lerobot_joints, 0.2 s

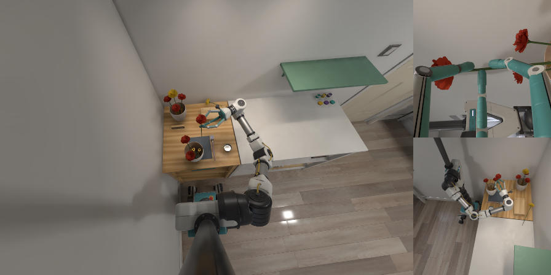R joints 48 30 -40 75 -39 95 -43, 482 -14 1128, -49 87 5, -55 -26 -79, 18, tips 0 -22 200, 21 7 200, 1 -1 195. Torso joints 350. Base. Camera 72 -12 1852, 42 -3 -91, -8 -100 0
{"j1.pos": 48.1, "j2.pos": 30.3, "j3.pos": -39.8, "j4.pos": 75.0, "j5.pos": -39.2, "j6.pos": 94.6, "j7.pos": -42.8, "grip.pos": 10, "thumb_x.pos": 0.0, "thumb_y.pos": -22.2, "thumb_z.pos": 200.1, "index_x.pos": 21.4, "index_y.pos": 7.3, "index_z.pos": 199.9, "middle_x.pos": 0.8, "middle_y.pos": -0.7, "middle_z.pos": 194.8, "t1.pos": 349.5, "forward.pos": 0.0, "left.pos": 0.0, "turn_left.pos": 0.0}

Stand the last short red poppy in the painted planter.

{"j1.pos": 36.1, "j2.pos": 31.3, "j3.pos": -36.1, "j4.pos": 82.8, "j5.pos": -36.3, "j6.pos": 93.3, "j7.pos": -49.6, "grip.pos": 14, "thumb_x.pos": 0.0, "thumb_y.pos": -20.6, "thumb_z.pos": 199.4, "index_x.pos": 17.7, "index_y.pos": 10.1, "index_z.pos": 199.3, "middle_x.pos": 12.3, "middle_y.pos": -8.1, "middle_z.pos": 188.8, "t1.pos": 349.5, "forward.pos": 0.0, "left.pos": 0.0, "turn_left.pos": 0.0}
